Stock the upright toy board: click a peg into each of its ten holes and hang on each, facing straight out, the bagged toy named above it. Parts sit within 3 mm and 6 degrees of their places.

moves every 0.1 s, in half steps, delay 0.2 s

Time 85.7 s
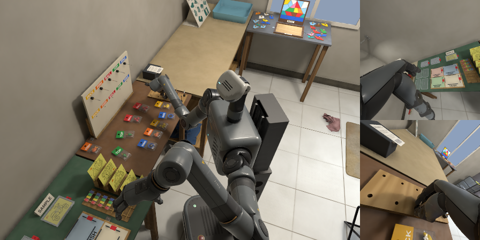C546 R479824620502600505562494578007t516536623i525560624m506560625r487554621e519792526 L470688341500600500599500513096t517513622i529394623m506393625r482393621e553707325

R501428489503500500500
R477434459515502509500
R447452427528502516500t502512496
R426468408538504518500i499492497m500496498e511522424
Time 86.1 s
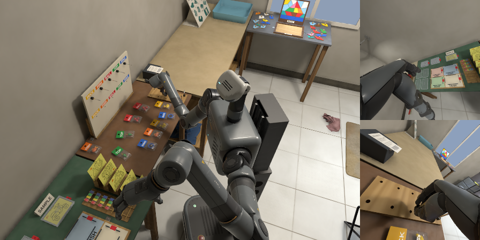C546 R480814619502600506562494578007t516536623i525560625m506559624r487554621e518792527 L470688342500600499599500513096t517513622i529394623m506393625r482393621e553707325

R417482400542504520500
R414488400541500526500e529516443
R412486401538496531500e544516485
R415488404536494535500e546514522
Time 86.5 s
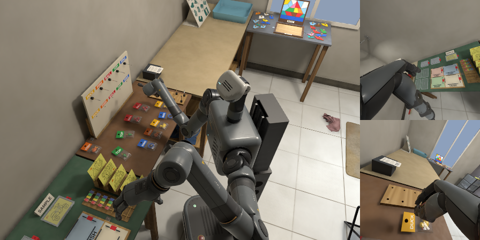C546 R465806602489594532565482574007t517536623i525560624m506559624r487554621e519796511 L470688341500600499599500513096t517513622i529394623m506393625r482393621e553707325

R415492404535494536500e536508541
R414494403533490538500e517500540
R414494403530486540500e501496533
R415492404527482543500e490492529
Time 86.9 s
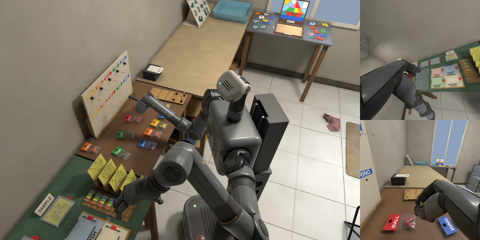C546 R447803584469579554568478570007t517536623i525560624m506559624r487554621e528799513 L471688341500600499599501513096t517513622i529394623m506393625r482393621e553707325

R416490406524480545500e479492509
R417490410521478545500e473492496
R416492409518476545500e468490492
R416492411512472544500e466490489
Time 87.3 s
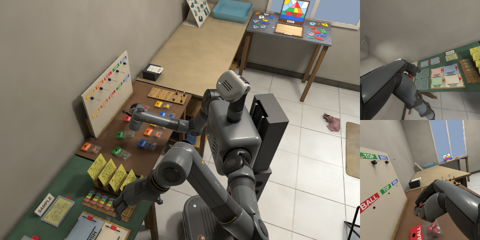C546 R425800561439547564565484574007t517536623i525560624m506559624r487554621e526797518 L470688341500600500599500513096t517513622i529394623m506393625r482393621e553707325

R418490417510468544500e467490485
R423492431508468542500e467488488
R430494446506472536500e462484492
R433496472502484522500e454478491
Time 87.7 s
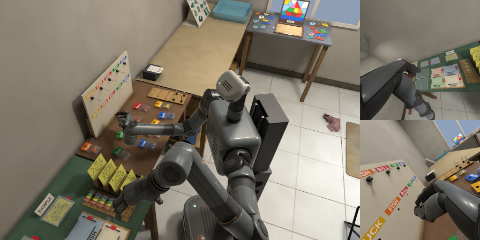C546 R406796541417516553553495585007t517536623i525560624m506559624r487554621e519795515 L470688341500600499599500513096t517513622i529394623m506393625r482393621e553707325

R438496493e446472487
R449498507
R464500513
R482500509
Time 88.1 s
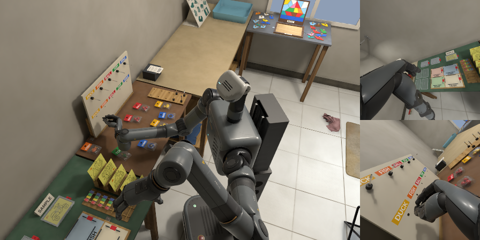C546 R391795533409499542542501591007t517536623i525560624m506559624r487554621e508790513 L470688341500600499599501513096t517513622i529394623m506393625r482393621e553707325

hold
hold
hold
hold
